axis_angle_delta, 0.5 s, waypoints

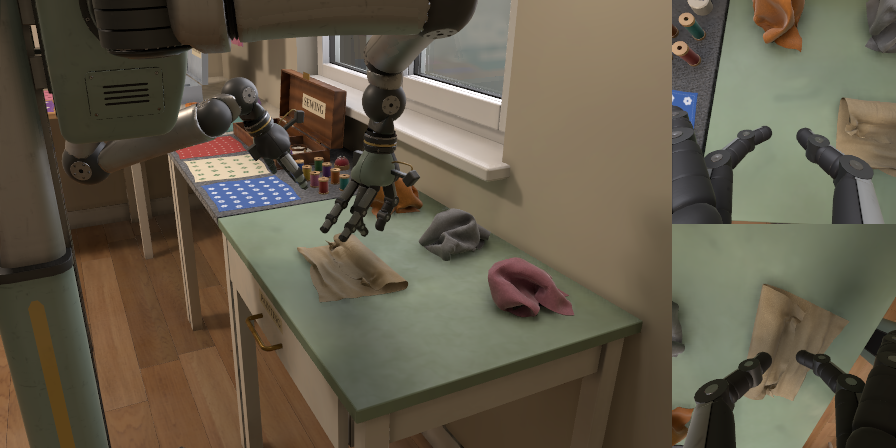R 462 -57 875, -8 1 -100, -94 -35 7, 26, tips 0 -23 145, 23 101 131, 0 21 147, -23 102 130. L 426 237 881, 52 0 -85, 0 -100 0, 26, tips 0 23 145, 23 -100 132, 0 -21 147, -23 -101 131. Base. Camera -33 -996 1327, 38 84 -39, 91 -41 -1

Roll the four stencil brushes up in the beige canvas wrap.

right position: -6.3 -0.8 -3.2; rotation: 0.05 -0.10 0.99 32.0; gripper: 2.7; thumb: 0.0 0.0 0.0; index: 0.0 0.2 -0.2; middle: 0.0 0.1 0.0; ring: 0.0 0.0 0.1
left position: -2.3 -7.3 -3.5; rotation: -0.01 1.00 0.01 11.6; thumb: 0.0 0.0 0.0; index: 0.0 -0.3 -0.3; middle: 0.0 0.0 0.0; ring: 0.0 -0.2 -0.2
base: 0.0 0.0 0.0
